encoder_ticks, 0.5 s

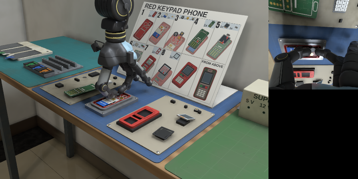R joints 13 48 -6 103 8 26 -4, 703 -211 21, 5 -2 -100, 94 -33 5, 10, tips 0 -18 158, 30 119 162, 0 15 160, -30 118 162. Torso joints 583. Camera -11 -569 398, 84 35 -41, 40 -92 3
2192,2591,1982,3225,2135,2346,2001,10,0,-18,158,30,119,162,0,15,160,-30,118,162,583

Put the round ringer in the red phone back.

2200,2595,1988,3220,2137,2349,1995,7,0,-17,157,30,121,161,0,13,159,-30,118,162,583
